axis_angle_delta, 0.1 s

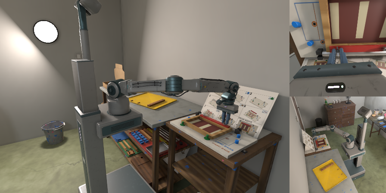R 561 -472 70, 0 0 -100, 2 100 0, 13. Base. Camera -377 -947 522, 54 79 -29, 82 -57 -1

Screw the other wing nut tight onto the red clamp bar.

position: 0.0 0.1 -0.2; rotation: 0.00 0.01 -1.00 2.8; gripper: 0.0
